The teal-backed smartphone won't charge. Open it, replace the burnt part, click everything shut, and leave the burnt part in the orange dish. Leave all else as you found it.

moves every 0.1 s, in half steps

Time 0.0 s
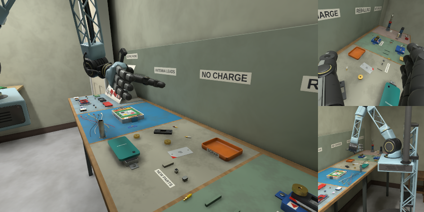C516 R488524396580524445445489417152t500408676i530590678m500590678r470590678e428399395

hold
Ri500503499r500503499
Ri500513494r500513494
Ri500520490r500520490
Ri500528482r500528482
Ri500522485r500522485
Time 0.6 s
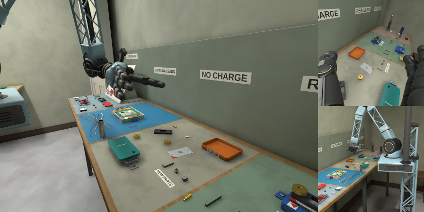C516 R488524396580524445445489417152t500407676i530613666m500590678r470613666e428399395

Ri500515489r500515489
Ri500508494r500508494
hold
hold
R506504501498496504500t500504500m500497500
R514508505497490510500t500507500m500493500
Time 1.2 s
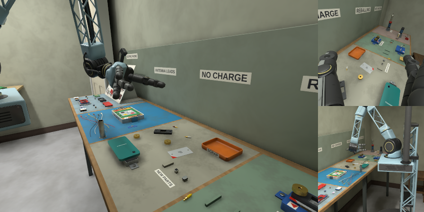C516 R488524396580524445446489416152t500408676i530624658m500590678r470624658e428399395

R523514508495484516500t500510500m500490500
R528516511491478522500t500511500m500489500
R530518513489474526500t500510499m500490499
R529518516488468527500t500508499m500490499
R529518518484462529500t500506499m500490499
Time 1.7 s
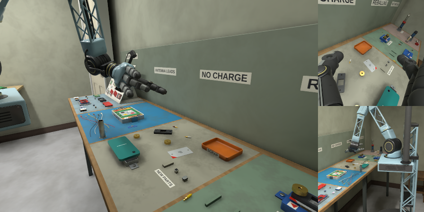C516 R495529399584536459467473410127t500423676i530623658m500573678r470623658e425396390

R527518520481458532500t500506500m500489500
R523516520478454534500t500507500m500489500
R517516520475450534500t500508500m500488500
R508516517472446533500t500508500m500488500
R500516513470444533500t500509500m500488500
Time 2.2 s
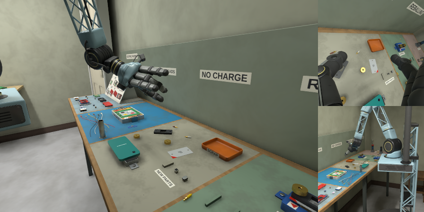C516 R500534405583553483514451414101t500432676i530623658m500556678r470623658e417390381

R490514507466440531500t500509500m500488500
R481512502466438531500t500509500m500488500
R471512494464438529500t500509500m500488500
R462512486464438529500t500509500m500495500
R455512476464438529500t500509500m500495500
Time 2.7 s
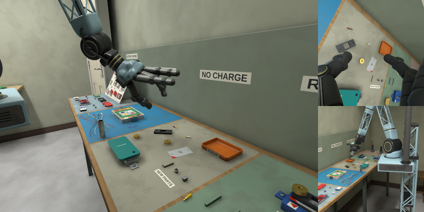C516 R495538406569572504565440454073t500444676i530623658m500540678r470623658e405384376

R450510467463438528500t500510500
R446508461465440526500t500511500
R442506459468444527500t500512500
R441504454471448524500t500505499i500500499m500490498r500500499
R440502450472450523500t500519496i500498502m500469491r500498502
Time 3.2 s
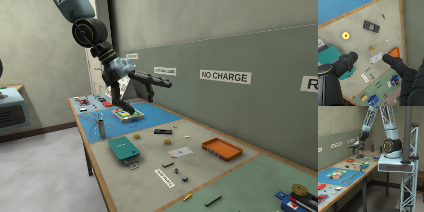C516 R480540396547588511587452512056t500457676i530623659m500536678r470623659e392380373

R445502446474456522500t500502500i500502498m500501501r500502498
R450500450478462521500t500501500i500505496r500505496
R456498455482468519500
R462498459485474516500t500497501i500503497m500508501r500503497
R474498472488482511500
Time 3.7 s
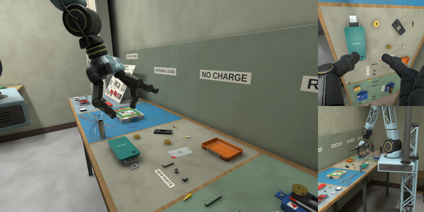C516 R467540384528596507583472548052t500461675i530625657m500536678r470625657e384378372

R488500487
hold
R501500502
R501500502500500500500
hold
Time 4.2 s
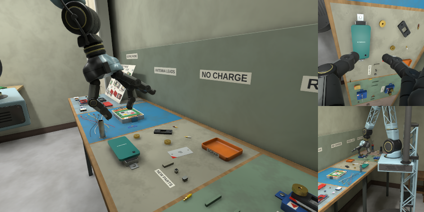C516 R465540383526596505582475552054t500460676i530625657m500537678r470625657e383378372

hold
R503512498503500508500
R505526494508500517500
R509546488511498524500
R508558487512498526500e602528489
